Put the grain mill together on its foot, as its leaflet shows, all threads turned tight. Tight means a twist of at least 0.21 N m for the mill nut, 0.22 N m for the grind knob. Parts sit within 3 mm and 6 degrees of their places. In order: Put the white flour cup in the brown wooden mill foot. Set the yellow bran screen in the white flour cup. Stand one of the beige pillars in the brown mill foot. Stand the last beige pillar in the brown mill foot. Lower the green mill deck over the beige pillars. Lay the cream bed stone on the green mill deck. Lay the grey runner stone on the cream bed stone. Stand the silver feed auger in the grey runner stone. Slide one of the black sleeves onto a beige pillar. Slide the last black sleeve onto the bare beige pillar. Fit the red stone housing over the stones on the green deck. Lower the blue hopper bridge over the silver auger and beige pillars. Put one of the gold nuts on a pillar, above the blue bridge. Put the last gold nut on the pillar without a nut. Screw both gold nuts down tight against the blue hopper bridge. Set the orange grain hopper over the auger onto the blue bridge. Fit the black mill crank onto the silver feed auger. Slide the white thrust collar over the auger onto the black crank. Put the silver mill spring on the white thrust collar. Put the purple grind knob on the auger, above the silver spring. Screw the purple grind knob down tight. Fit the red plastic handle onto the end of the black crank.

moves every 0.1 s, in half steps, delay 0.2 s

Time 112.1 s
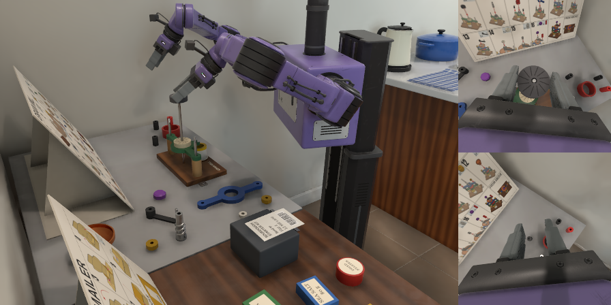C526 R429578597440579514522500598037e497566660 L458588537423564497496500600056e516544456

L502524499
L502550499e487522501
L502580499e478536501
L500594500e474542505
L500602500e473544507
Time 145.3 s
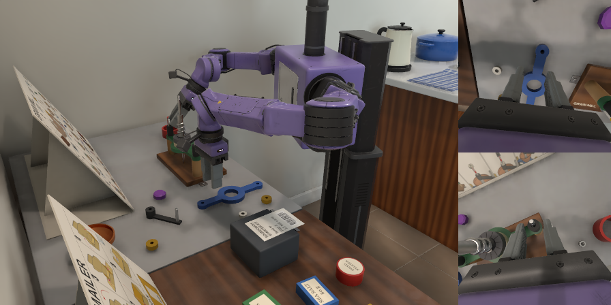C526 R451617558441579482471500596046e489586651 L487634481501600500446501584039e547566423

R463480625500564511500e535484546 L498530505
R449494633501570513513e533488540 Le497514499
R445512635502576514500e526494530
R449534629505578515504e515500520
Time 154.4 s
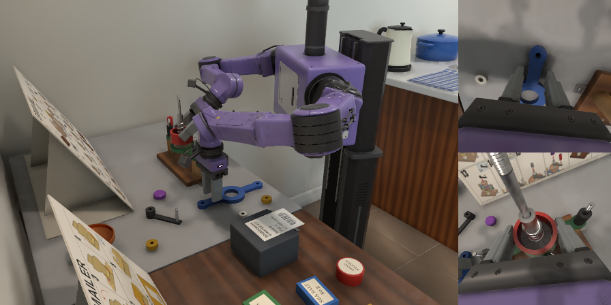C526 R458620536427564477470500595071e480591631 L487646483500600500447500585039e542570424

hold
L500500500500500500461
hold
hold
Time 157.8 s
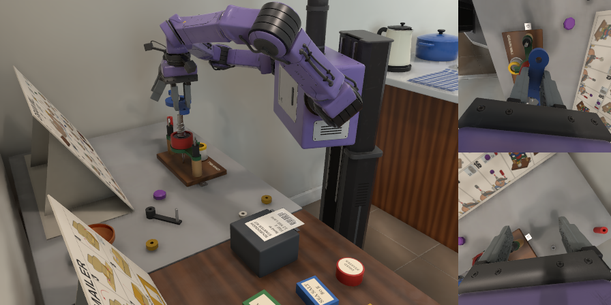C526 R433599576450586491484501599082e490583653 L465595522500600500405500470024e525529464

L502566499
L502540499
hold
hold
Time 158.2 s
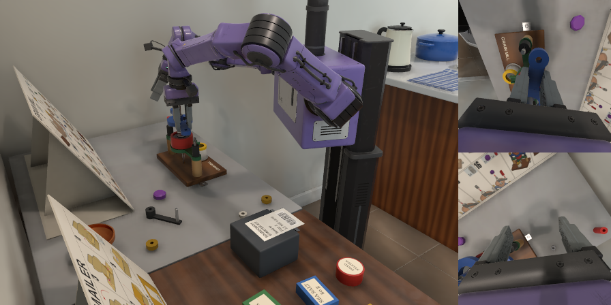C526 R433599576450586491484501599082e490583653 L465610522500600500405500470024e521534462

hold
hold
L511500506500482500500
L521502508500466500500
L527504512500456500500
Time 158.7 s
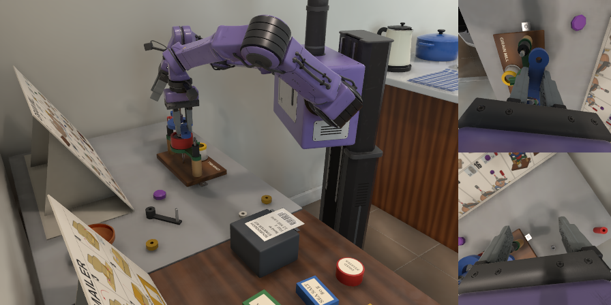C526 R433599576450586491484501599082e490583653 L465611522500600500405500470024e520535462

L524502509502460499500e512484508
L516502506502474499500e506492504
Le502498499
hold
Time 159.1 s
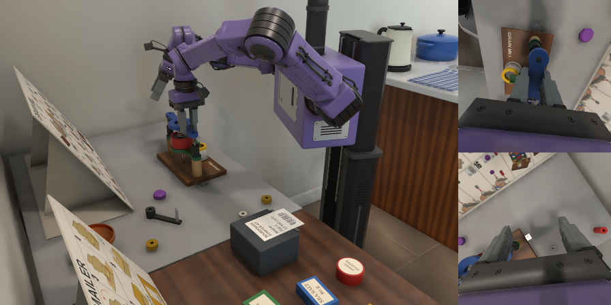C526 R433599576450586491484501599082e490583653 L469612524500600500414500449024e522531464

L501498502
L501498502
hold
hold
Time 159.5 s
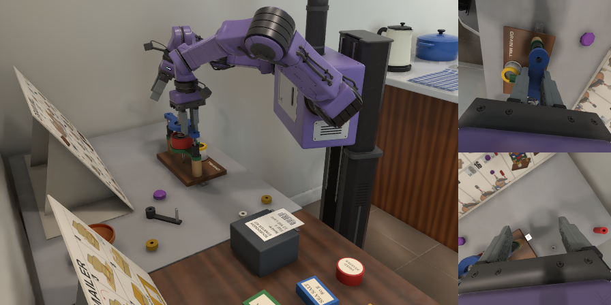C526 R433599576450586491484501599082e490583653 L469612524501600500415500447024e523531464

hold
L500502500501500502500
L500506500
L500510500
L500512500
L500512500
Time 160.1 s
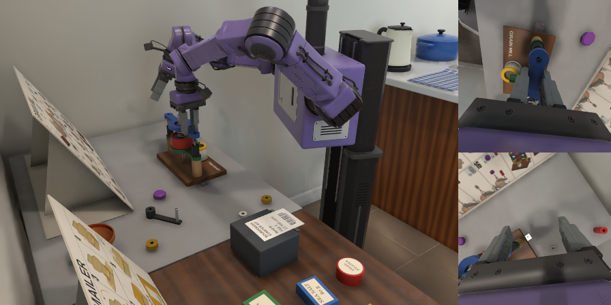C526 R433599576450586491484501599082e490583653 L469613524500600500415500447024e523531464

L500512500
L500510500
L500510500
L500510500
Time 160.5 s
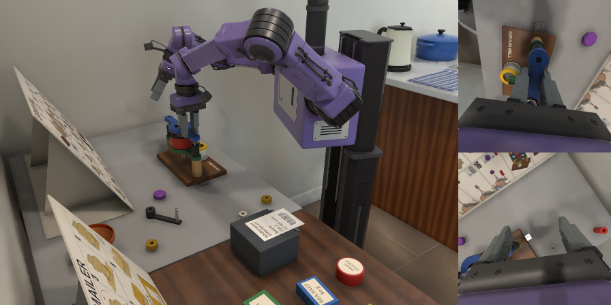C526 R433599576450586491484501599082e490583653 L469615524500600500415500447024e522532464

L500512500
L500512500
L500512500
L500512500
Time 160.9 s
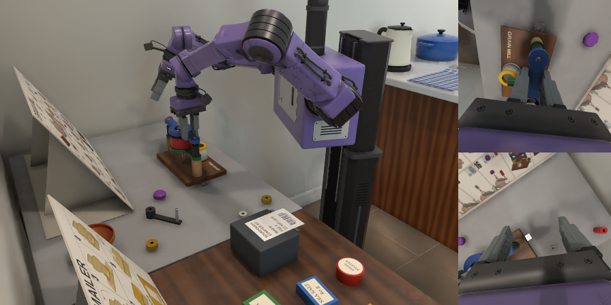C526 R433599576450586491484501599082e490583653 L469617524500600500415500447024e521532465

L500510500
hold
L501502502
hold
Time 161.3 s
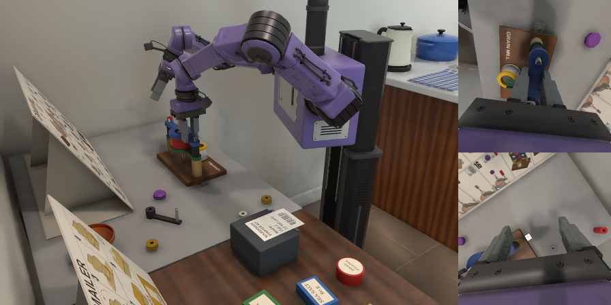C526 R433599576450586491484501599082e490583653 L469619524500600500415500447024e520533465

hold
L500500500
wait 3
L502502499500498500510
hold
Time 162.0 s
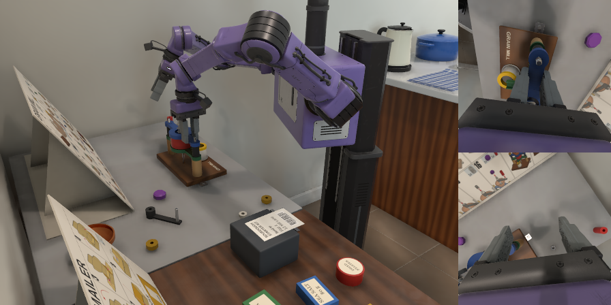C526 R433599576450586491484501599082e490583653 L469620524500600500415500447024e520533465

hold
L500500500
L500488500
L500464500e510494493
L511440491503510503503
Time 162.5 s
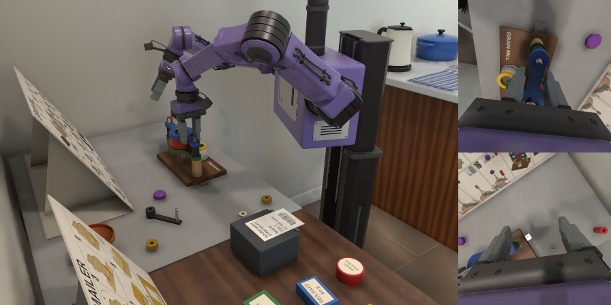C526 R433599576450586491484501599082e490583653 L469620524500600500416500446034e520533465

L533424475506524504500
L562424456511540506500
L586434441517554508500
L601450432520564507504
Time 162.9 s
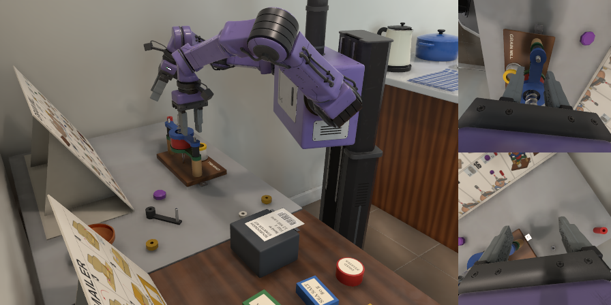C526 R433599576450586491484501599082e490583653 L471611522499600502412500452037e524531461

L610464426522570506500e605568361
L615480424522572501500e607592369
L617494423522572499500
L615516424523574497503
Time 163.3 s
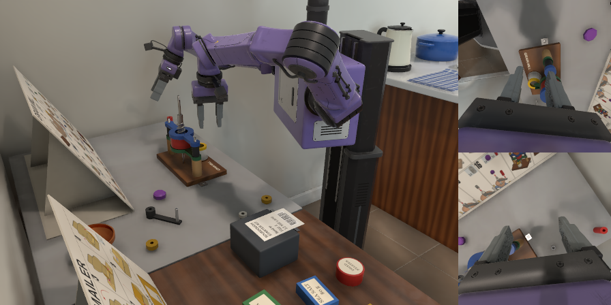C526 R433599576450586491484501599082e490583653 L488602511497599515401499486041e540535441

L612540427524576494500
L603568436523578492500
L591592443521578489500
L580608453520576487500
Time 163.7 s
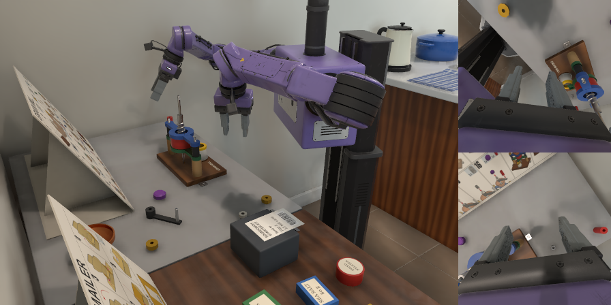C526 R433599576450586491484501599082e490583653 L506605498507596528404499527044e558555423

L572618456517572484500
L568616460515568485503
L561608460513562484500
L547592469510550487500
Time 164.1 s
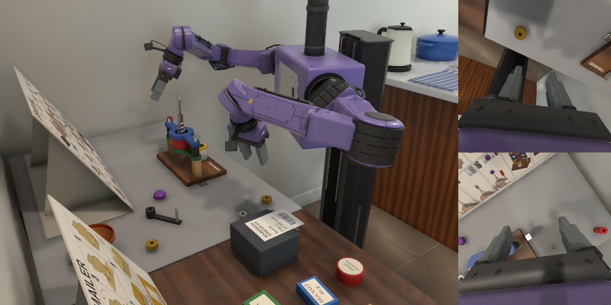C526 R433599576450586491484501599082e490583653 L519622490526591532424499565044e568572418

L532574478505532491500
L515552489503516497500
L507528497
L502512499
